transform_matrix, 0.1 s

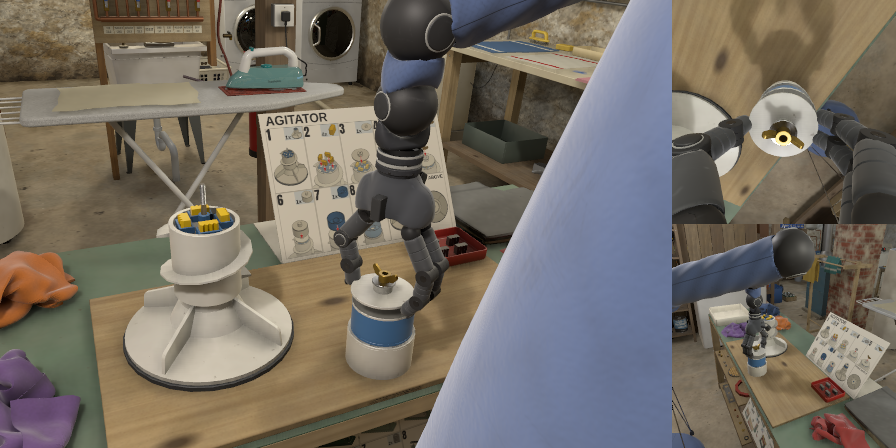R 535 -285 142, 1 1 -100, -96 -26 -1, 80, tips 0 -54 177, 15 50 178, -15 49 178. Camera 64 217 576, 68 -58 -44, -63 -77 5
matrix: 0.265 -0.964 0.007 0.535 -0.964 -0.265 0.009 -0.285 -0.007 -0.010 -1.000 0.142; gripper: 0.080; thumb: 0.000 -0.054 0.177; index: 0.015 0.050 0.178; middle: -0.015 0.049 0.178

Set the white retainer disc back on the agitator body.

matrix: 0.266 -0.964 0.008 0.535 -0.964 -0.266 0.010 -0.285 -0.008 -0.010 -1.000 0.142; gripper: 0.065; thumb: 0.000 -0.045 0.176; index: 0.015 0.043 0.177; middle: -0.015 0.042 0.177
